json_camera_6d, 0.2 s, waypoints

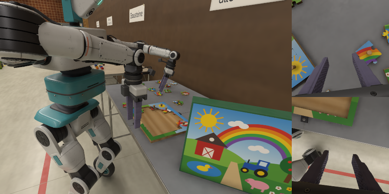R -51 98 594, -4 91 40, 49 37 -79, 58. L 113 -64 1089, -34 86 38, 5 -39 92, 58. Base. Camera 458, 4 -92 -40
{"right": {"position": [-0.051, 0.098, 0.594], "rotation": [0.870, -0.170, 0.463, 0.492, 0.368, -0.789], "gripper": 0.058}, "left": {"position": [0.113, -0.064, 1.089], "rotation": [-0.940, -0.328, -0.091, 0.048, -0.391, 0.919], "gripper": 0.058}, "base": [0.000, 0.000, 0.000]}

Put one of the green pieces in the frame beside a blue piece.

{"right": {"position": [-0.051, 0.098, 0.594], "rotation": [0.870, -0.170, 0.464, 0.492, 0.367, -0.789], "gripper": 0.058}, "left": {"position": [0.112, -0.090, 1.148], "rotation": [-0.891, -0.422, 0.170, 0.338, -0.365, 0.867], "gripper": 0.058}, "base": [0.000, 0.000, 0.000]}
